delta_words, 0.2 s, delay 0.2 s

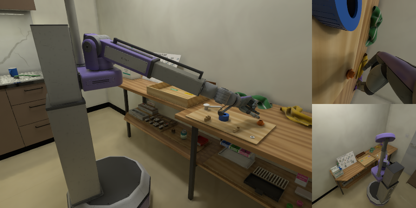R 512 410 845, 76 50 -42, 48 0 88, 16, tips 15 23 122, 15 72 123, 6 36 87, -9 31 78, -19 33 70. Base. Camera 1254, -1 37 93, 100 2 0

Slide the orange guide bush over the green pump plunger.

R right 6 down 17 near 4 close 1t501500500i500500500m500500500r500500499l500500500 B500500500
